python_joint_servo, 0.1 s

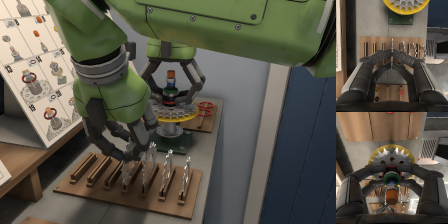R joints -16 -6 65 43 135 127 -29, 516 -73 90, 0 0 -100, -100 1 0, 22, tips 18 -19 129, 18 19 129, -18 20 130, -18 -20 130. L joints 0 -2 56 44 65 -119 44, 544 94 78, 1 -40 -91, -100 0 -1, 0, tips 18 6 146, 18 -6 146, -18 -6 146, -18 6 146. Torso joints 780. Base. Camera 397 435 300, 22 -89 -41, -97 -24 2
right.servo_j([-0.279, -0.108, 1.129, 0.754, 2.357, 2.214, -0.500])
right.gripper.move(0.022)
right.move_thumb(0.018, -0.019, 0.129)
right.move_index(0.018, 0.019, 0.129)
right.move_middle(-0.018, 0.020, 0.130)
right.move_ring(-0.018, -0.020, 0.130)
left.servo_j([-0.005, -0.030, 0.978, 0.762, 1.127, -2.083, 0.766])
left.gripper.move(0.000)
left.move_thumb(0.018, 0.006, 0.146)
left.move_index(0.018, -0.006, 0.146)
left.move_middle(-0.018, -0.006, 0.146)
left.move_ring(-0.018, 0.006, 0.146)
torso.move(0.780)
base.move(0.000, 0.000, 0.000)

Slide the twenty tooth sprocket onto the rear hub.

right.servo_j([-0.280, -0.106, 1.111, 0.760, 2.370, 2.194, -0.488])
right.gripper.move(0.021)
right.move_index(0.018, 0.018, 0.129)
right.move_middle(-0.018, 0.018, 0.129)
right.move_ring(-0.018, -0.017, 0.128)
left.move_thumb(0.018, -0.014, 0.134)
left.move_index(0.018, 0.023, 0.127)
left.move_middle(-0.018, 0.024, 0.126)
left.move_ring(-0.018, -0.023, 0.127)
